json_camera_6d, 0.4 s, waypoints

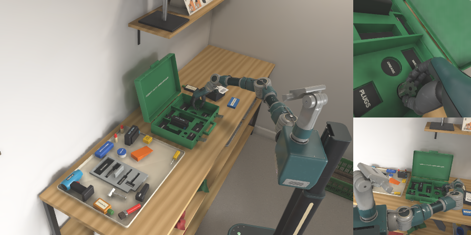R 138 -75 2109, -8 81 58, -99 -3 -11, 22, tips 15 27 125, 24 66 126, 6 63 125, -10 42 56, -22 42 51. Base. Camera 1284, 7 -78 -62
{"arm": {"position": [0.138, -0.075, 2.109], "rotation": [0.074, 0.581, -0.810, -0.994, -0.026, -0.109], "gripper": 0.022, "thumb": [0.015, 0.027, 0.125], "index": [0.024, 0.066, 0.126], "middle": [0.006, 0.063, 0.125], "ring": [-0.010, 0.042, 0.056], "little": [-0.022, 0.042, 0.051]}, "base": [0.000, 0.000, 0.000]}

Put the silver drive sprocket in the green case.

{"arm": {"position": [0.140, -0.068, 2.113], "rotation": [0.075, 0.572, -0.817, -0.995, -0.017, -0.103], "gripper": 0.027, "thumb": [0.015, 0.024, 0.124], "index": [0.024, 0.069, 0.126], "middle": [0.006, 0.066, 0.125], "ring": [-0.010, 0.041, 0.057], "little": [-0.022, 0.042, 0.051]}, "base": [0.000, 0.000, 0.000]}
